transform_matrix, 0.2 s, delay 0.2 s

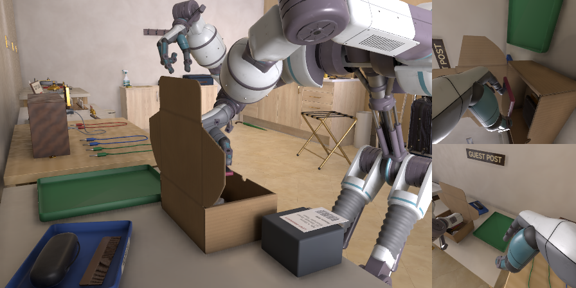R 426 -508 358, -5 38 -92, 100 1 -5, 28, tips 22 25 153, 22 91 154, 9 55 93. L 593 -90 139, 30 76 -58, -94 34 -4, 43, tips 17 -16 153, 23 -101 155, 9 -56 78. Base. Camera 1106 615 387, -59 -78 -23, -80 60 0
right matrix: 0.011 0.999 -0.052 0.426 0.923 0.009 0.385 -0.508 0.385 -0.052 -0.922 0.358; gripper: 0.028; thumb: 0.022 0.025 0.153; index: 0.022 0.091 0.154; middle: 0.009 0.055 0.093
left matrix: -0.174 -0.938 0.299 0.593 -0.556 0.344 0.756 -0.090 -0.813 -0.035 -0.582 0.139; gripper: 0.043; thumb: 0.017 -0.016 0.153; index: 0.023 -0.101 0.155; middle: 0.009 -0.056 0.078
base: 0.000 0.000 0.000

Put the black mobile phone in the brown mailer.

right matrix: 0.010 0.999 -0.050 0.427 0.923 0.010 0.384 -0.508 0.384 -0.050 -0.922 0.361; gripper: 0.027
left matrix: -0.062 -0.986 0.156 0.613 -0.576 0.163 0.801 -0.032 -0.815 -0.040 -0.578 0.138; gripper: 0.028; thumb: 0.019 -0.027 0.152; index: 0.024 -0.090 0.154
